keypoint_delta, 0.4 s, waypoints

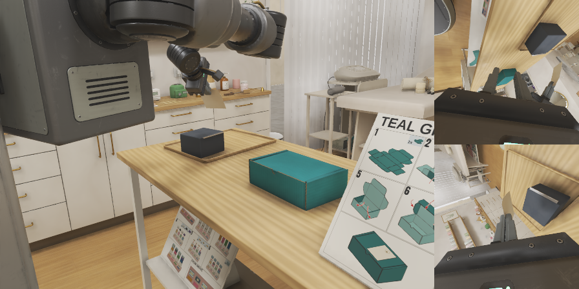R -39 143 1156, 27 57 77, -20 82 -54, 0. L -292 195 1069, 70 71 -7, 55 -48 68, 33. Base. Camera 1271, -1 28 96, 100 5 0

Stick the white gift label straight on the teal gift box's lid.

R497501501509496500507503495 L500500500
